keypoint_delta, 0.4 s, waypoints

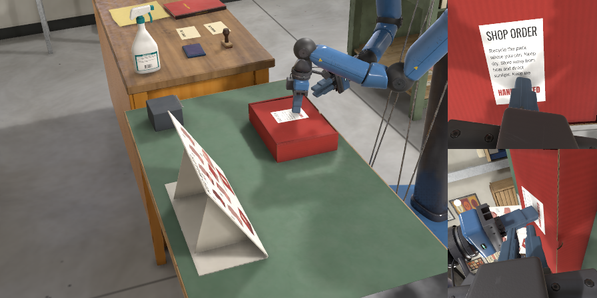R 270 969 1797, -86 27 -44, 26 96 8, 13. L 194 1010 1750, -12 99 -4, 1 4 100, 0. Base. Camera 1094, -3 55 83, 100 6 0

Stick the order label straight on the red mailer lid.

R501495505 L501507500 B500500500
